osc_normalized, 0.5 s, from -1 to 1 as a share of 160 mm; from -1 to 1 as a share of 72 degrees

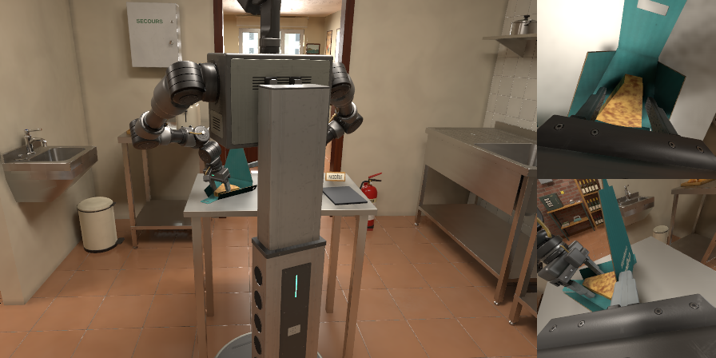R 484 -112 111, 63 70 -35, 74 -67 1, 0. L 459 30 16, 19 -29 -94, 83 56 0, 69. Base. Camera -1048 528 604, 85 -41 -32, -43 -90 2

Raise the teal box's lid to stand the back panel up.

[-0.150, 0.219, -0.011, 0.000, 0.000, 0.000, 0.99, 0.000, 0.000, 0.000, 0.000, 0.000, 0.000, -0.26, 0.000, 0.000, 0.000]
